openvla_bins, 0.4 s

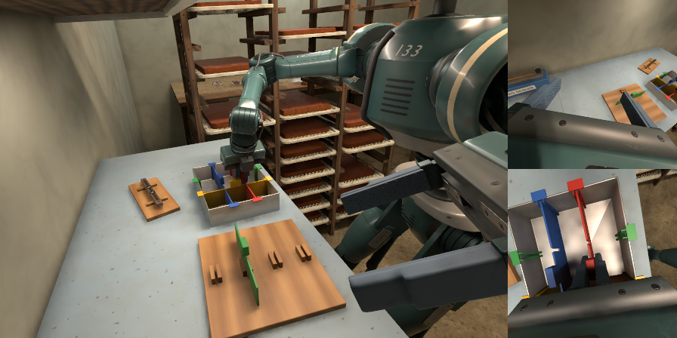R -36 28 823, -7 68 73, 94 -20 28, 12. L 85 51 221, -86 37 35, 24 -33 92, 110. Base. Camera 1261, -6 -89 -45

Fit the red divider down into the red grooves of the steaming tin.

128 128 128 128 128 128 59 128 128 128 128 128 128 255 128 128 128
